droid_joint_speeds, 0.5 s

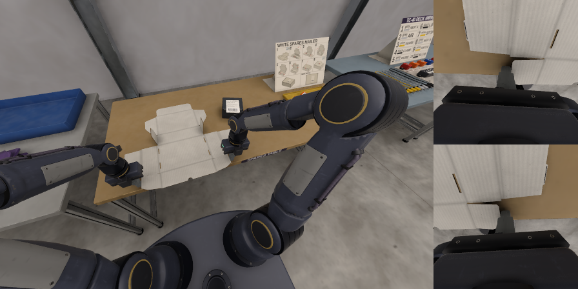R joints -9 17 -7 119 -18 47 15, 377 -206 18, 0 8 -100, 0 -100 -8, 0. L joints -2 16 -1 119 -21 47 16, 376 213 18, -1 -8 -100, 0 -100 8, 0. Torso joints 371. Base. Head -18 52. Camera 45 -23 598, 58 -19 -79, -31 -95 0

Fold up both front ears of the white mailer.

[0.06, -0.12, 0.21, -0.08, 0.55, 0.15, -0.24, 0.99, 0.05, -0.12, 0.20, -0.08, 0.56, 0.13, -0.25, 1.00, -0.001, 0.000, 0.000, 0.000, 0.00, 0.00]
